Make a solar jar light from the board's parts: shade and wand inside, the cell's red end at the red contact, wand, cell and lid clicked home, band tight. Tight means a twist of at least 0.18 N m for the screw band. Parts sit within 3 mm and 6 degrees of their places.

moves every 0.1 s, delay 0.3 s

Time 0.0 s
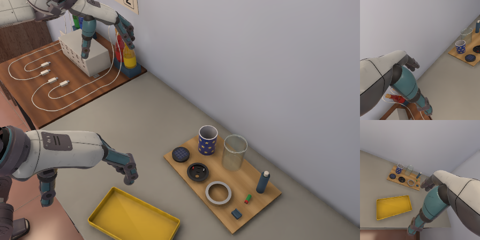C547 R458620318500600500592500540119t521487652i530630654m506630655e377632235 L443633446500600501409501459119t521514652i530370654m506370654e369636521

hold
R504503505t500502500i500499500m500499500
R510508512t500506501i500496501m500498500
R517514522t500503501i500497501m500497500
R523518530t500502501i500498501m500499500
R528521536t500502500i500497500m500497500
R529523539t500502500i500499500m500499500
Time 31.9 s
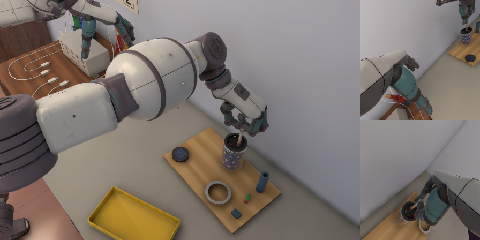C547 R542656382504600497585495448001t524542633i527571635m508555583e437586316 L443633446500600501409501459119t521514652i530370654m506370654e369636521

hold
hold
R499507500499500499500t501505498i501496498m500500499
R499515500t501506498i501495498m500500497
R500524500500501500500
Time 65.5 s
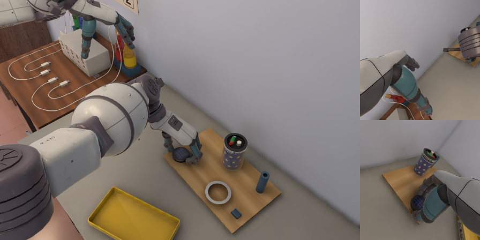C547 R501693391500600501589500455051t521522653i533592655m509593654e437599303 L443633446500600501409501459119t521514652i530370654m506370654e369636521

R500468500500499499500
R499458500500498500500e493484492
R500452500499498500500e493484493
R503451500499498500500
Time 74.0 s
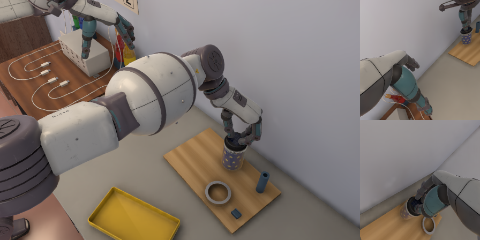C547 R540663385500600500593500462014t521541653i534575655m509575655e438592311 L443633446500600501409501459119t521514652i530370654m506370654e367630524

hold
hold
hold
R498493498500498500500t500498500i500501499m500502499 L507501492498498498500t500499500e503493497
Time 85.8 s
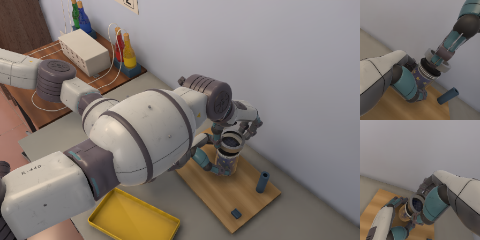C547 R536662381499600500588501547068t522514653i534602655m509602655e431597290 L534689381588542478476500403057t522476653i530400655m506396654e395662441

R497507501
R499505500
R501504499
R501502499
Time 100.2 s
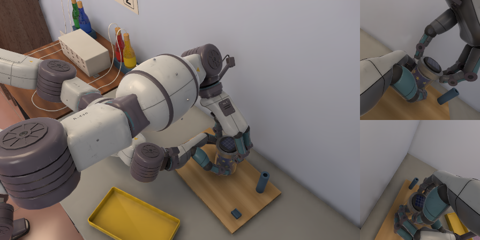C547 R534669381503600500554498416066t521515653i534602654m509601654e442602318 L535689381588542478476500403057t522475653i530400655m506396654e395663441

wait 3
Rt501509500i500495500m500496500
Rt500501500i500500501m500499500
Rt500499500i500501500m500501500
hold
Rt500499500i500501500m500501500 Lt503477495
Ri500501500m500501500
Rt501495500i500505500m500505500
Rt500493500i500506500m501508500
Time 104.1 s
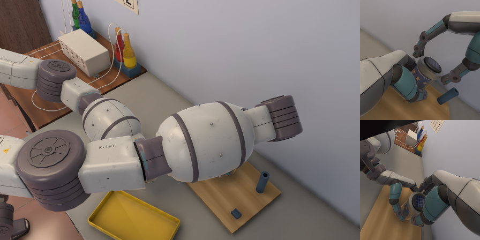C547 R535670381500600501461499592077t521510653i533608655m509606655e444617324 L535689381588542478476500403057t522476653i530401655m506397654e395662441

Rt500499500i500497500m500499500
Ri500497500
R500500500500506500500i500496500
R500500500500521500500e492500459
R500499499500533500500i500501500
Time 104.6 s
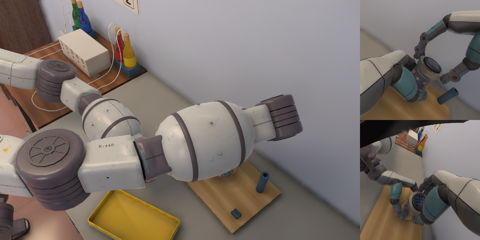C547 R534670380500600501461500592070t521513653i533604655m509602655e444617325 L535689381588542478476500403057t522476653i530401655m506397654e395662441

R498499498501539500500t500508500i500499500m500496500
R498500499502541499500t501514499i500495499m500493499
R498500500502541499500t501517499i500492499m500492498e479490450
R499500501502538499500i499492499
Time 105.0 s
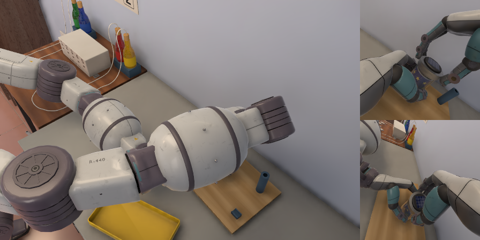C547 R535670381500600499487501599071t521511653i533602655m509602655e441616311 L535689381588542478476500403057t522476653i530401655m506397654e395662441

R499500501502535499500t501517498i499490499m500490498
R499499501502533499500
R499500501501532499500m500491499e490482487
R499500501501532499500
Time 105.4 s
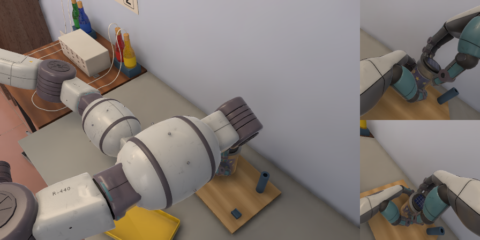C547 R534670380500600500543500590067t521514653i534601655m509600654e434611292 L534689381588542478476500403057t522476653i530401655m506397654e395663441

R499500501501532499500
R499500501500532499500e499487503
R499501502500533499500e503502505
R500501502500535499500e508517508
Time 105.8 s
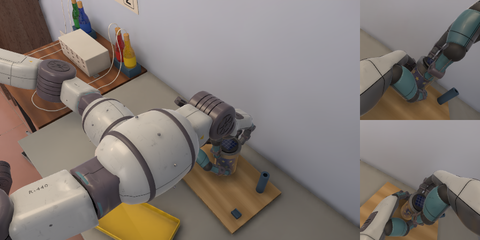C547 R534670380501600501580499560066t520514653i534601654m509600654e431603287 L535689381588542478476500403056t522476653i530401655m506397654e395662441

R501501501500540500500t503517499e511513517
R501501501500545500500
R500501502499549500500e518495541
R501501502499550500500
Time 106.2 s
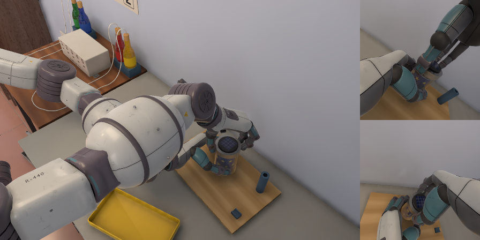C547 R534670381502600501599498515066t520514653i534601654m509600654e432603289 L534689381588542478476500403056t522475653i530400655m506397654e395663441

R501502502499551500500
R501502502498547500500
R500501502498530500500
hold
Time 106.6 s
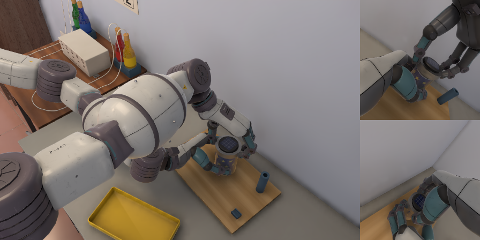C547 R534670381503600502586499448066t521514653i534601654m509600654e438603304 L535689381588542478476500403056t522475653i530400655m506397654e395662441

R500502500499502501500
hold
hold
Rt502513499i499493500m500493499
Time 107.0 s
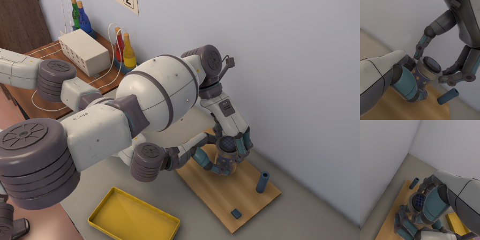C547 R534670381504600500555498416066t521514653i534601654m509600654e442602318 L535689382588542478476499403056t523475653i530400655m506397654e395662441

Rt501504500i500498500m500498500
Rt500499500i500501500m500501500
hold
Rt500499500i500501500m500501500
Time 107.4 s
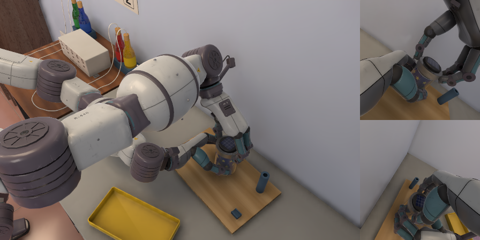C547 R534670381503600499554498416067t521514653i534601655m509600654e442602319 L535689381588542478476500403056t522475653i530400655m506396654e395662441

hold
Rt500497500i500503500m500503500
R500500500t501494500i500507500m500507500
Rm501509500
Rt501497500i500504500m501505500
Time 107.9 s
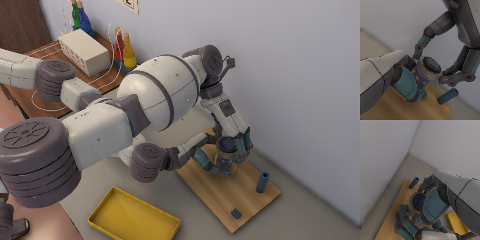C547 R534670381503600499554498416071t520512653i534603655m508603655e442602319 L535689381588542478476500403056t522475653i530400655m506396654e395662441

Rm500501500
hold
R500500500500497500500e499503495
R500500500500478500500e493502473
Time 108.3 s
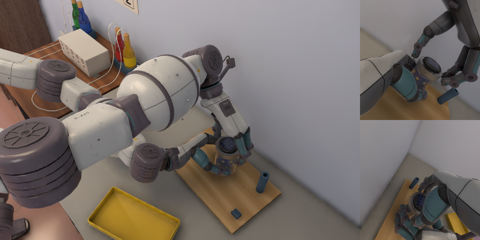C547 R534670381503600499554498416083t521507653i534609655m509611655e442602319 L535689381588542478476500403056t522475653i530401655m506396654e395662441

R500500499500458500500
R500498497501448501500
R499499498501446501500
R499499499501449500500
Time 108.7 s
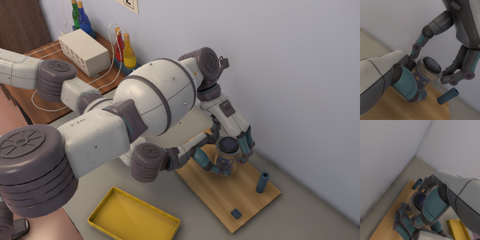C547 R535671381502600499571498430083t521507653i534609655m509610655e441603315 L535689381588542478476500403056t522475653i530401655m506397654e395663441

R499500500502453500500e483494466
R500499499502458500500e487484479
R501497499502463500500e492488488
R501498499502466500500
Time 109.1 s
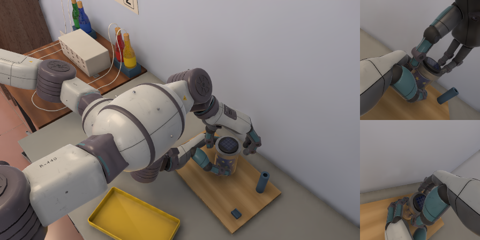C547 R534671381501600499600499498083t522507653i534609655m509610655e435603295 L535689381588542478476500403056t522475653i530401655m506397654e395662441

R501499499502468500500
R501500498501468500500
R501499499501468500500
R501499500501468500500
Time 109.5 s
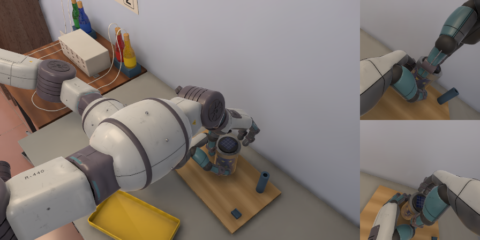C547 R534670381500600499587500550083t522507653i534609655m509610655e431599289 L534689381588542478476500403056t522475653i530401655m506397654e395663441

R501500500501467501500
R500500499501465501500
R501500500501464500500
R501500500501460500500
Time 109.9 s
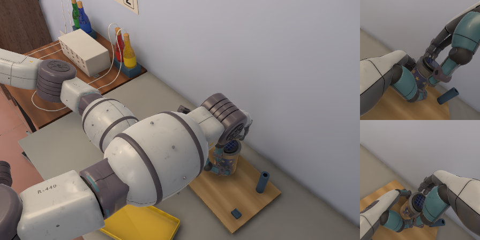C547 R534670381501600499555500584083t522507653i534609655m509610655e432606289 L534689381588542478476500403056t522475653i530401655m506397654e395663441

R501500500500456501500t500501500
R500500501500465501500t500505500i500496500m500496500
R499500502500483501500t500506500i500495500m500495500
R499499500i500495500m500495500
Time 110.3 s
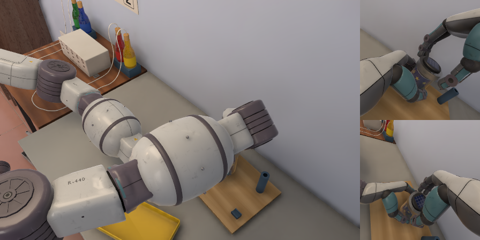C547 R535670380501600501501499600083t522507653i534609655m509610655e438613301 L534689381588542478476500403056t522475653i530401655m506397654e395662441

Rt500505500i500495500m500495500
Rt500505500i500495500m500495500
Ri499500500m500495500
Rt500499500m500495500
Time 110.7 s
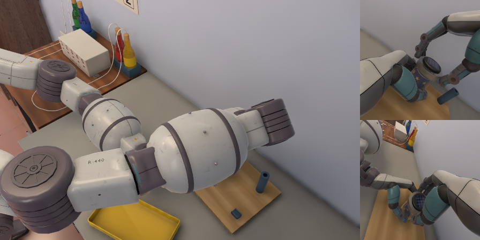C547 R534670380500600501478499598072t522512653i534605655m509605655e442616314 L534689381588542478476500403056t522475653i530401655m506397654e395662441

Rt500504500i500498500m500499499
Rt500511500i500494500m500496499
Rt501518499i500491500m500493499
Rm500492499
R500500500500512500500t501517498i499491499m500491498 Lt500477495m501507500
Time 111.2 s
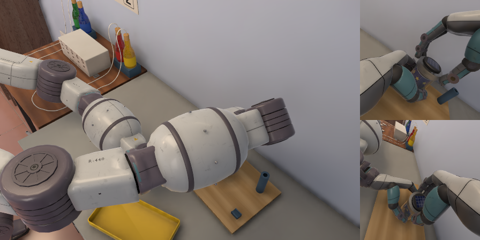C547 R534670381500600501478499598069t521513653i534603655m509601655e442616314 L535689381588542478476500403056t522475653i530401655m506397654e395663441

R500500500500530500500t501517498
R499500499500541500500
R498500499501541500500m500493499
R498500500502538499500
R499500501501536499500
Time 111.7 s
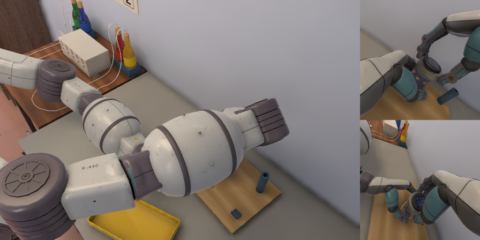C547 R535670381500600500498500600066t521514653i534602654m509600654e440614306 L535689381588542478476500403056t522475653i530401655m506396654e395662441

R499500501501533499500
R499501501501530499500e491480489
R499501501501530499500
R499501501500530500500
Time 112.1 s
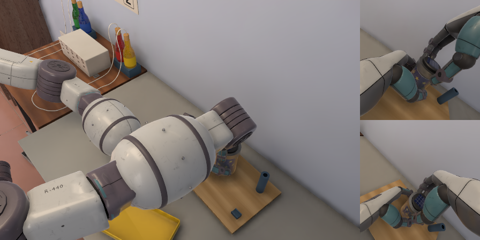C547 R534670380500600500553500585066t521514653i534602654m509600654e433607290 L534689381588542478476499403056t521475653i530401655m507396654e395663441

R499501501500531500500e499481506
R500501501500531500500e501487508
R500502502499532500500e505500510
R500502502499538500500t503518499e510515513
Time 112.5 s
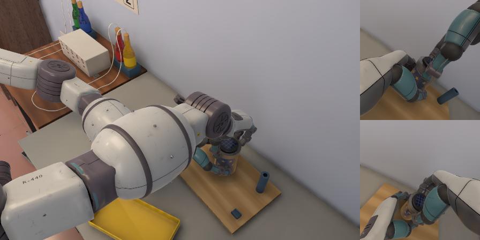C547 R534670380501600502584498554066t520514653i534601654m509600654e430597288 L534689381588542478476499403056t521475653i530401655m507396654e395662441

R500502502499543500500e514522519 Lt502478495i499517497m500508499
R501502502499548500500
R501502502499552500500e519499547
R501502503499554500500
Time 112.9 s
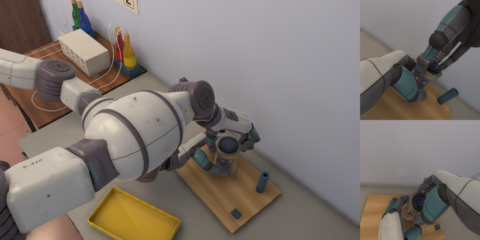C547 R534670380502600502600498507066t520514653i534601654m508600654e432597292 L534689381588542478476499403056t521475653i530401655m507396654e395663441

R501503502499553501500
R501502502498536501500t504518498
R501502501498516500500t507518499m500492499
Rt511518499
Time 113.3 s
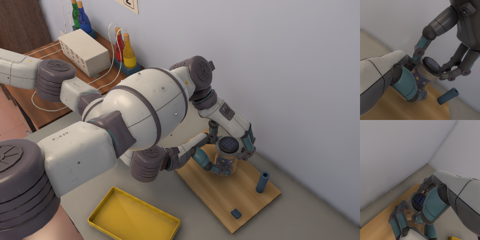C547 R534670381503600502578499438066t520514653i534601654m508600654e439599308 L535689381588542478476500403056t521475653i529401654m506396654e395662441

R500502499
R500500500500500500500t513518499i498492500 L500500500500500500500
Lt504479496m500509499
hold
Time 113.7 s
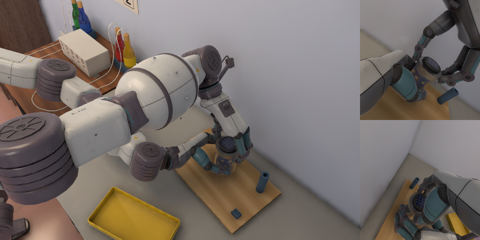C547 R534670381504600500555498417066t515515653i534601654m509601654e441599319 L535689381588542477475500403056t520474652i530400654m506396654e395662441

hold
Rt510517499 Lt504480497i499516498
Rt505508500i499496500m500496500 Lt502490499i500508500m500504500
Rt499500500i500501500m500501500 Lt499500500i500499500m500500501
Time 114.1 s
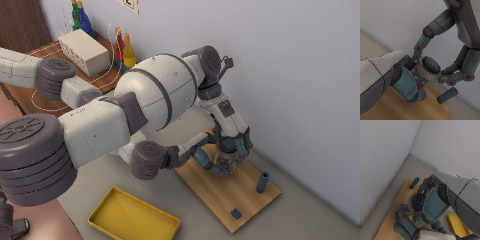C547 R534670381504600500556498417066t519514653i534601655m509601654e441599318 L535689381587543475473499404056t520474652i530400654m506396654e395662442

Rt500499500 Lt500501500m500499500
Ri500501500m500501500
Rt501500500i500501500m500501500 Lt500501500i500500499m500499500
Rt501499500i500502500m500502500 Lt500501500i500499500m500499500
Rt502495500i500505500m500506500 Lt500506500i500495500m500495500
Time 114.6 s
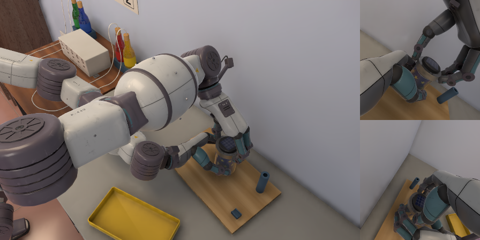C547 R534670381504600500556498417069t517512653i534602655m509602654e441599318 L535689381587543476474500404059t520476653i530398655m506394655e395662442

Rt503494500i500505500 Lt501516500i500491500m500492499
Rt503496500 Lt501517500i500489500m500490500
Rt502499500 Lt501514500i500493500m500492500
Li500498500m500497500
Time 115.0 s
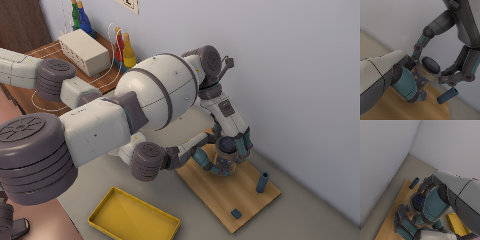C547 R534670381504600500555498417074t518511653i534605655m509604654e441599319 L535689381587542477474500403063t520478653i530396654m506393655e395662441

Ri499500500 Li500501500
R501496500500499501500 Lm500502500
R501490500499498502500 Lm500502500
R501478500499495502500 L496497501500499500500m500503500
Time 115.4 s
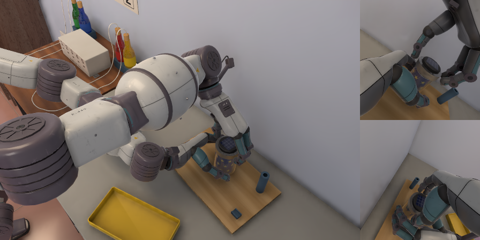C547 R534670381504600500555498417081t521507653i534608655m509608654e441599319 L535689381588542477475500403090t521495653i530387654m506382655e395662441

R500467501500491503500 L490492502500498500500m500503500
R494460495500489502500 L483487504m500503500
R484461488500487501500 L478482505
R476466481500487500500e483487456 L476479506501501500500e499498528
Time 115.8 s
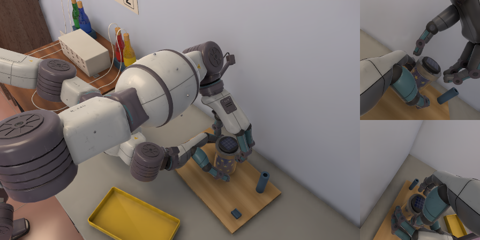C547 R535666381501600499558499419081t521507653i533608655m509608654e441597319 L534688381588542477475500403090t521496653i530387654m506385654e395662442

R472472478500487500500 L476478506501502501500e499495529
R476479481500490501500 L475474507501504503500e499493532
R483485487501493501500 L473469508501506504500e499487537
R490492494500496501500 L472466510502508505500e501472542
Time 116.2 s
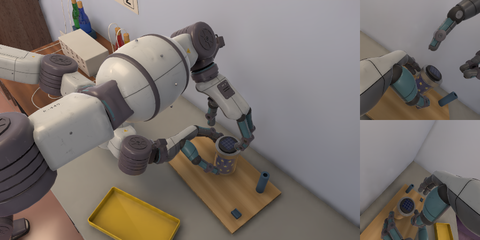C547 R529650377500600499572499430081t521507653i533608655m509608654e436590307 L525681384588542478476500403088t521496653i530388654m506387654e394663451

R496497497500498501500 L473466510502508505500e501468540
L478471507502507505500e499477530
L484480505501506504500e496494519
L491488502e496503509
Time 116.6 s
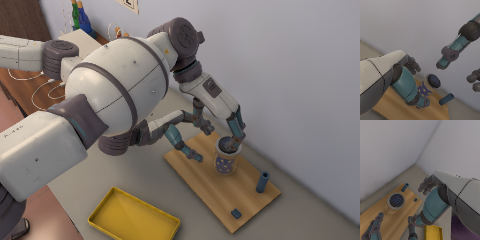C547 R521643371500600499579500439081t521507653i533608655m509608654e431588295 L514669386584547473469500405088t521496653i530388654m506388654e394656466

R500501500
hold
hold
hold
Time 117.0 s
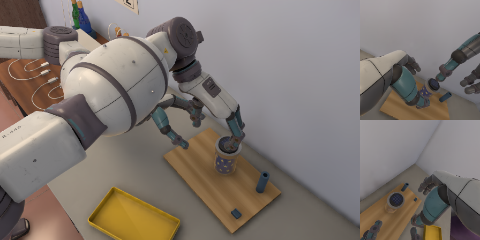C547 R521643370499600499580500440081t521507653i533608655m509608654e430588294 L506660388579551467461500408088t521496653i530388654m506388654e393652475

hold
hold
hold
hold
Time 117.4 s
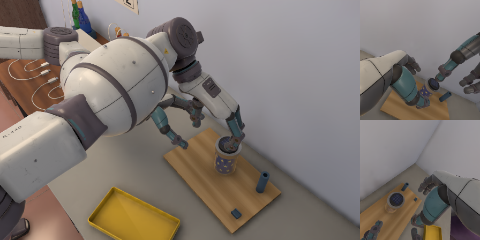C547 R521643370499600499580500440081t521507653i533608655m509608654e431588294 L506660388579551467461500408088t521496653i530388654m506388654e393652475

hold
hold
hold
hold
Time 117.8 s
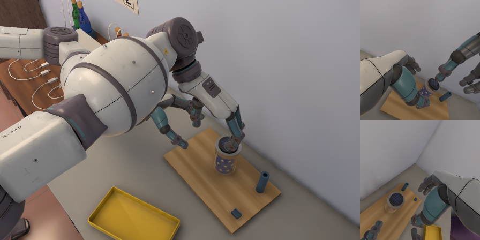C547 R521643370499600499580500440081t521507653i533608655m509608654e431588294 L506660388579551467461500408088t521496653i530388654m506388654e393652475

done
